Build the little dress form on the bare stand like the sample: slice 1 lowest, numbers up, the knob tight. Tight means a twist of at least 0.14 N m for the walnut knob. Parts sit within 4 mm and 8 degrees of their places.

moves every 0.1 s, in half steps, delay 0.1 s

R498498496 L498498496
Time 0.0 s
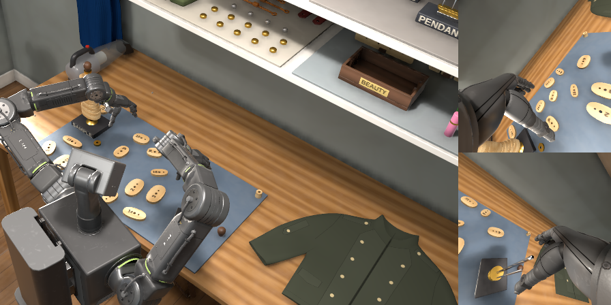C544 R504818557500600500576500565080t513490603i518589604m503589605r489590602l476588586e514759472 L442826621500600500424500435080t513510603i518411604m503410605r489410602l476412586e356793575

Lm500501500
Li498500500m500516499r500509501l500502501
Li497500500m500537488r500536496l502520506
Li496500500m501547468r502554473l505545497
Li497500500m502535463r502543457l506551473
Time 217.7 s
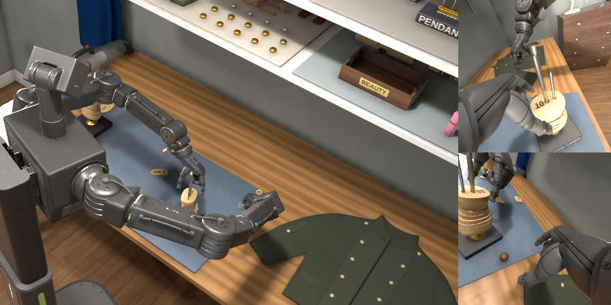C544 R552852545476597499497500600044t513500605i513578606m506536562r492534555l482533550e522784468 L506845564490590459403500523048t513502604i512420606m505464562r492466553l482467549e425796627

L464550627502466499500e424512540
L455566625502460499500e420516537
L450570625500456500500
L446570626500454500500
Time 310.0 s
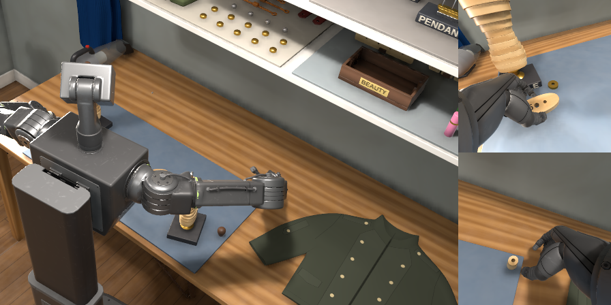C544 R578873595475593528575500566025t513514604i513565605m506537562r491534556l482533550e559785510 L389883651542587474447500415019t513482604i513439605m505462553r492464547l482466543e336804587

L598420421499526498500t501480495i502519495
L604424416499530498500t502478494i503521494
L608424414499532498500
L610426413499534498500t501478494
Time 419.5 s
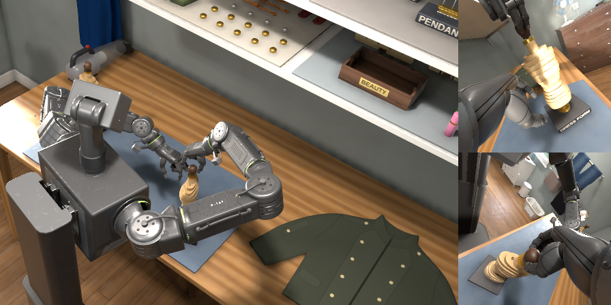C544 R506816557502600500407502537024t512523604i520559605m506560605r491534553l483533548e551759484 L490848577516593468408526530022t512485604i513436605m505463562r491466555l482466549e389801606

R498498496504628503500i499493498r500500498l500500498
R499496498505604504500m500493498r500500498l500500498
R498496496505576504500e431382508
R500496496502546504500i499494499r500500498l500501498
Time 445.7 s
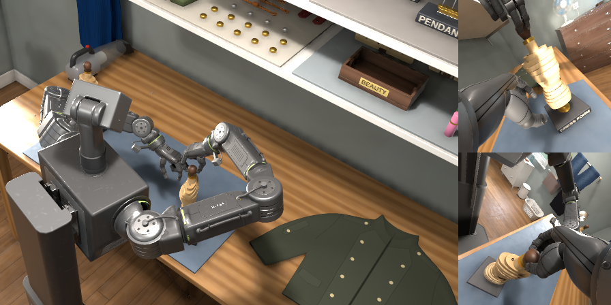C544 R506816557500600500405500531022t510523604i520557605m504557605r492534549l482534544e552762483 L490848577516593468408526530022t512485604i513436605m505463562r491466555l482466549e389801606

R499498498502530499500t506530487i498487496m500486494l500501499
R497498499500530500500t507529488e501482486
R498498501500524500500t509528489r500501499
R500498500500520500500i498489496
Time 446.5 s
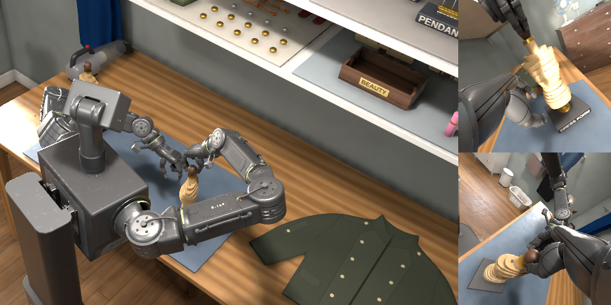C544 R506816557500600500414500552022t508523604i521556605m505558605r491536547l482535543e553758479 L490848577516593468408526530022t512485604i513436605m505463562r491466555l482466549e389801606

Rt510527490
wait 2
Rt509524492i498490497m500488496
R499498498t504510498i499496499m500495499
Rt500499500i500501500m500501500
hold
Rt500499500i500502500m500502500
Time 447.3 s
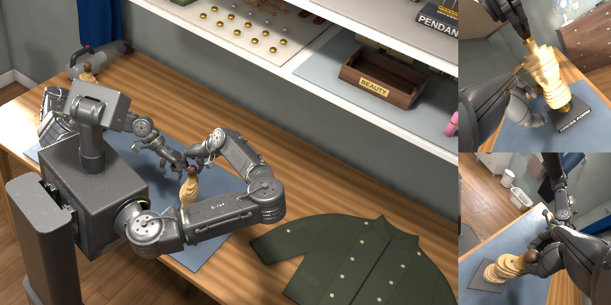C544 R506816557500600500413500550025t508521604i521558605m505560605r491536547l482535543e553758479 L490848577516593468408526530022t512485604i513436605m505463562r491466555l482466549e389801606

Rt501499500i500502500m500502500
Rt501496500i500505500m500504500r500500501
Rt503489500i499510500m500509500l500499503
Rt503487500i499513500m500512500r500498505
Ri499508500m500508500r500499503l501498505
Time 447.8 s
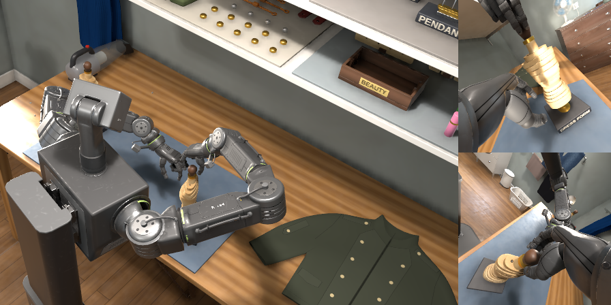C544 R506816557500600500414500550040t510513604i520566605m505567605r491536548l482534544e553758479 L490848577516593468408526530022t512485604i513436605m505463562r491466555l482466549e389801606

Rm500503500r500499505
Rt501499500l500500502
Rt501500500r500499504l500500502
Rr500500502
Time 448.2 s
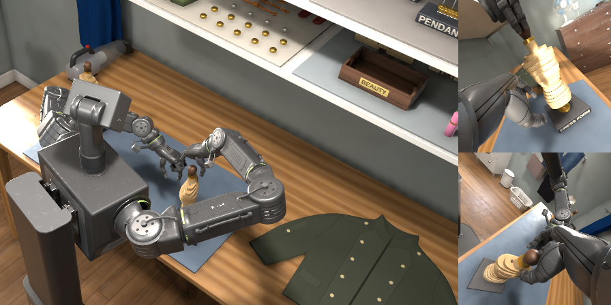C544 R506816557500600500414500550052t512507604i520571605m505572605r491534553l482533548e553758479 L490848577516593468408526530022t512485604i513436605m505463562r491466555l482466549e389801606

R499496498t500499500i500502500m500501500r500500502
R499486498t500493500i500507500m500507500
R498472496t500488500i500513500m500512500
R500452487500504500500t500485499i500515499m500516500
R501436472498510501500
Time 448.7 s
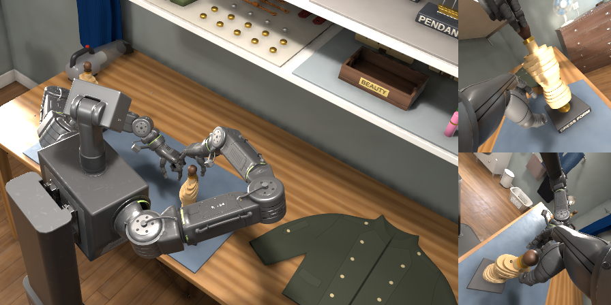C544 R506814557500600500414500550066t512500605i520579606m505579606r491534556l482533550e552758479 L490848577516593468408526530022t512485604i513436605m505463562r491466555l482466549e389801606

R502440449495522503500e502460442
R503456426492534507500e505460417
R502476412490542508500
R504488407491548509500
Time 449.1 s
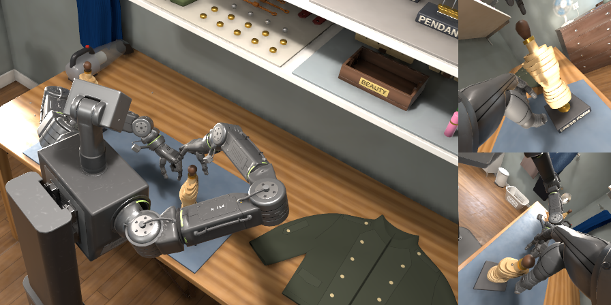C544 R506806551499600498419500558080t512490603i520589604m505590606r491534556l482533550e553752472 L490848577516593468408526530022t512485604i513436605m505463562r491466555l482466549e389801606

R504496407491550509500
R503500409491550509500
R502504412492548511500
R502506412492546511500e485500394
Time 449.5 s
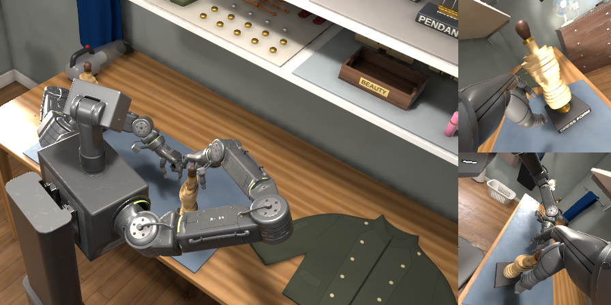C544 R507805537494600495436500577080t512490603i520589604m505590605r491534556l482533550e553749455 L490848577516593468408526530022t512485604i513436605m505463562r491466555l482466549e389801606

R502506417494542510500
R502504424493536508500
R501504436495528507500
R500502450496520505500
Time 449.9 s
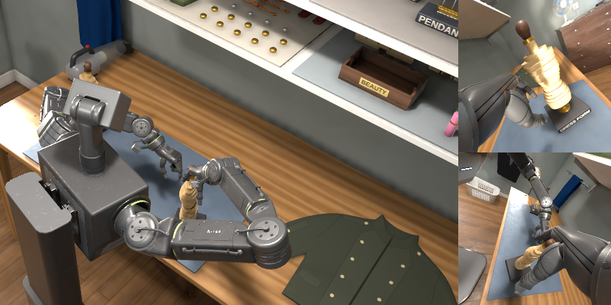C544 R507805524487599494456499590080t512490603i520589604m505590605r491534556l482533550e550750438 L490848577516593468408526530022t512485604i513436605m505463562r491466555l482466549e389801606

R501502468
hold
R498500492
hold
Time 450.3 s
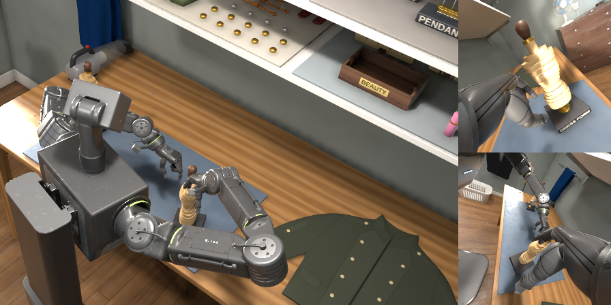C544 R507806518484599494465500593080t512490603i520589604m505590605r491534556l482533550e548752430 L490848577516593468408526530022t512485604i513436605m505463562r491466555l482466549e389801606

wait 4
R497500499
hold
hold
R497498499
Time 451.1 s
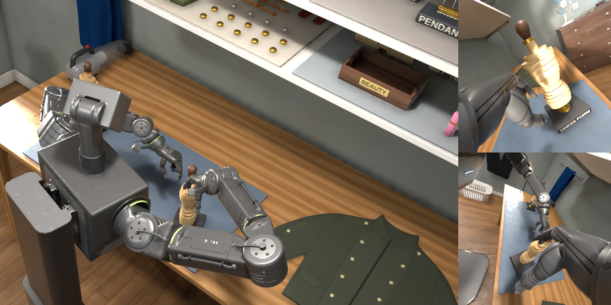C544 R507806518484599494464500593080t512490603i520589604m505590605r491534556l482533550e548752430 L490848577516593468408526530022t512485604i513436605m505463562r491466555l482466549e389801606

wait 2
L491496505t500505500i499495500
L480492513t500510500i499490500
L463486527t500515500i499485500
L447480540t500517500i500483500
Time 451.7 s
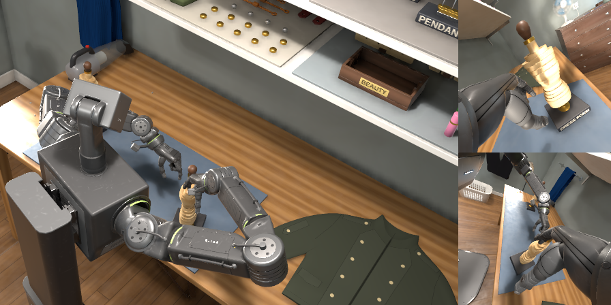C544 R507806518484599494464500593080t512490603i520589604m505590605r491534556l482533550e548752430 L488848578516593468408526530032t512492604i512429605m505463562r491466555l482466549e388800606

L428474555
L416468567
L409466571
R499500498 L410468570
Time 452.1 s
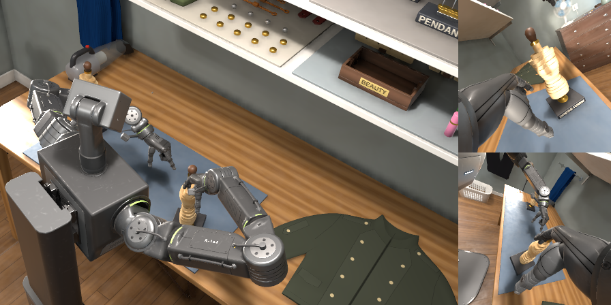C544 R507806518484599494464500593080t512490603i520589604m505590605r491534556l482533550e548752430 L478844587517593468408526530054t512506604i512415605m505463562r491466555l482466549e379794605

L422470561
L435476552
L450480539
L465486528
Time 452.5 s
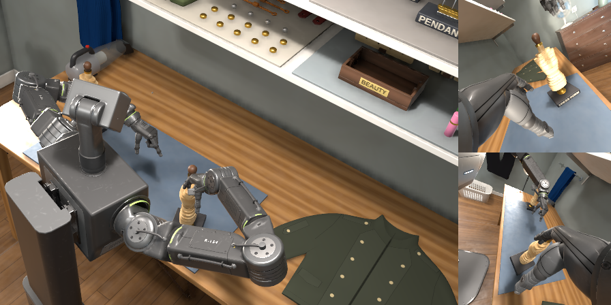C544 R507806518484599494465500593080t512490603i520589604m505590605r491534556l482533550e548752430 L466840597517593468408527530054t512506604i512415605m505463562r491466555l482466549e370785602

L479492516
hold
L496498500
hold
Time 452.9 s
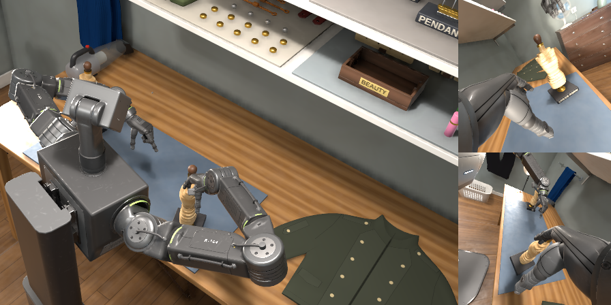C544 R507806518484599494464500593080t512490603i520589604m505590605r491534556l482533550e549752430 L463839600517593468408527530054t512506604i512415605m505463562r491466555l482466549e368782601

hold
hold
hold
hold
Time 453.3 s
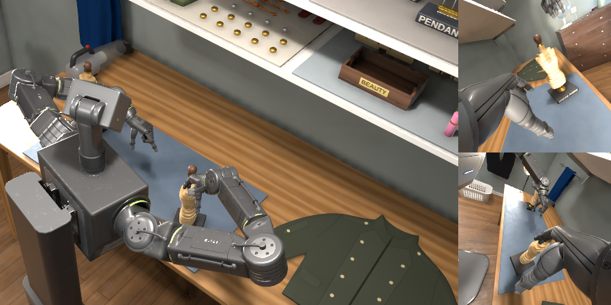C544 R507806518484599494464500593080t512490603i520589604m505590605r491534556l482533550e549752430 L463838600516593468408526530054t512506604i512415605m505463562r491466555l482466549e368782601

hold
hold
hold
hold
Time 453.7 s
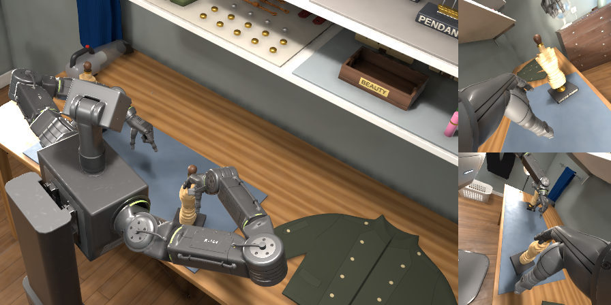C544 R507806518484599494464500593080t512490603i520589604m505590605r491534556l482533550e549752430 L463838600516593468408526530054t512506604i512415605m505463562r491466555l482466549e368782601

done
